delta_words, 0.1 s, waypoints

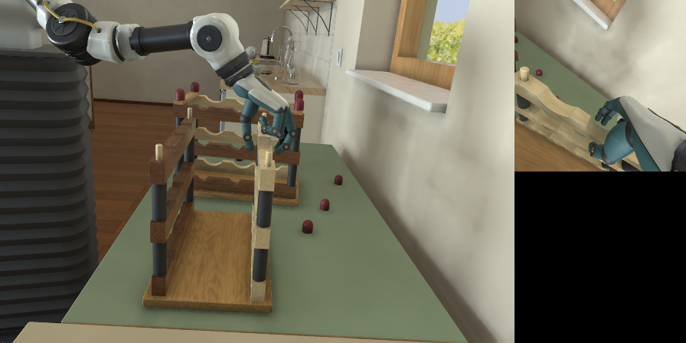R 29 207 776, 0 100 0, 100 0 0, 39, tips 14 20 124, 24 74 125, 6 74 125, -10 40 66, -22 39 60. Base. Camera 455, 2 32 95, 100 -7 0

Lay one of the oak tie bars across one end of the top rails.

R left 2 up 46 away 18 tipright 1 open 1t500500500i500501500m500501500r500500500l500500500 B500500500
